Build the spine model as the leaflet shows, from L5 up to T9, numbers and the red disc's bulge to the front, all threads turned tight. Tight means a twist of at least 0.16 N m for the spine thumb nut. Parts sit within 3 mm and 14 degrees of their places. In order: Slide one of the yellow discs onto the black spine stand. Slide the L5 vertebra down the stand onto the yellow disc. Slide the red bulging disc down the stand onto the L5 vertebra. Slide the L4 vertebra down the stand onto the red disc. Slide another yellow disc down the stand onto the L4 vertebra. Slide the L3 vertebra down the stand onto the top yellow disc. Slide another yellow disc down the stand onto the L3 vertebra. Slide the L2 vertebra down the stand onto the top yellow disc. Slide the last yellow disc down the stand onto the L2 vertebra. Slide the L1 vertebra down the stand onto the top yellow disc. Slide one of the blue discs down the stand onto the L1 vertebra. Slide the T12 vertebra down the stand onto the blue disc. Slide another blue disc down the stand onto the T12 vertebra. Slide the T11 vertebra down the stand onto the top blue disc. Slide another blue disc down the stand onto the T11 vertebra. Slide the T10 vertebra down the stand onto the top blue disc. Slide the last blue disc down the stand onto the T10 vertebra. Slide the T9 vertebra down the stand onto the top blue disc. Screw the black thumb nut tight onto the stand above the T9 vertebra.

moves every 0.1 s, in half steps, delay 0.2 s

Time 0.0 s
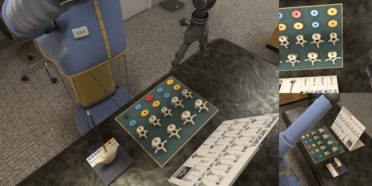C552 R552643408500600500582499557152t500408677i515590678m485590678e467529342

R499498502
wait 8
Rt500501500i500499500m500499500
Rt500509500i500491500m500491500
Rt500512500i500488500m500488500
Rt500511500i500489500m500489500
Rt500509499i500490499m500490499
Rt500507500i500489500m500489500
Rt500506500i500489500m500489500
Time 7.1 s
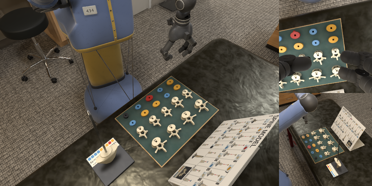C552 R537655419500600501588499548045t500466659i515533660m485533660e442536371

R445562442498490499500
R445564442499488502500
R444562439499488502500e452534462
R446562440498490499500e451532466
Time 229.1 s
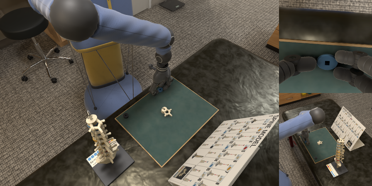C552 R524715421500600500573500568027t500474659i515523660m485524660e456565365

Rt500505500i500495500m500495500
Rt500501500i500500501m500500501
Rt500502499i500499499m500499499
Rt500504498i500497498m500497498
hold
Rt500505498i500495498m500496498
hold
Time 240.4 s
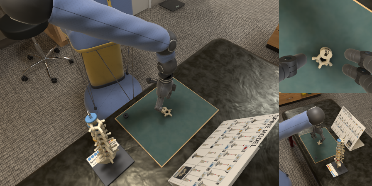C552 R525696386501600502538497592064t500456670i515543672m485542672e435549361

R503522503
R508544502500502500500
R506552500500504500500
R504544501
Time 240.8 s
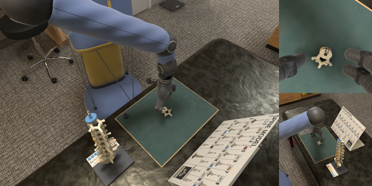C552 R525699387502600503538497592064t500456670i515543672m485542672e437553360

R501534502
R501522502e511516499
R499512502
R499502502498500499500
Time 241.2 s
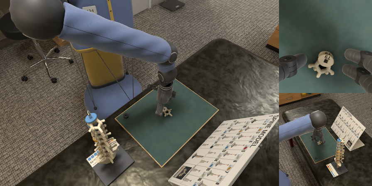C552 R526708386502600503540497592064t500456670i515543672m485542672e439559358

R499498502
hold
Rt500492506i500491504m500491504
Rt500508507
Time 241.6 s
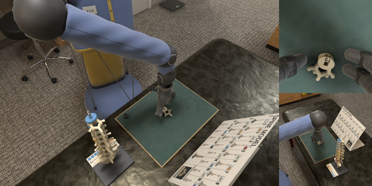C552 R526709386502600502540497592064t500456670i515543672m485542672e440559359

Rt500509506i500491504m500491504
Rt500516502i500491503m500491503
Rt500519500i500491502m500490503
Rm500489501
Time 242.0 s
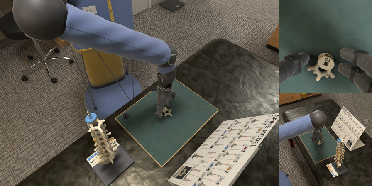C552 R526709386502600502540497592048t500463677i515533677m485533677e440559359

Rm500488500
hold
Rt500504499m500489498
Rt500506498m500486497
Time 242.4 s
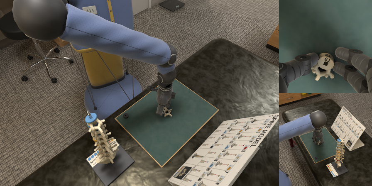C552 R526709386502600502540497592027t500476677i515526678m485524679e440559359

Rt500509497m500482495
Rt500511497m500481494
Rt500513496m500480492
Rt500511496m500493497
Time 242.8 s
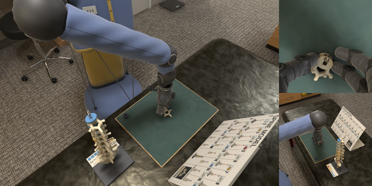C552 R526709386502600502540497592026t500475677i515526678m485521679e440559359

Rm500493498
R499496502t500509497m500494498
R501480502t500507498m500491497
R501464502m500489497
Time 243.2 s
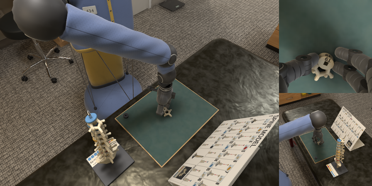C552 R526709386502600502540497592025t500478676i515526678m485524680e440559359

R501448502t500506498
R501444502
R502462501
hold
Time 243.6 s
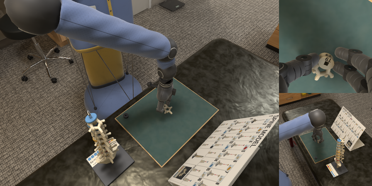C552 R526699386502600502540497592025t500478676i515526678m485524680e436553360

R501498502
hold
R498492499
R485464488e473474499
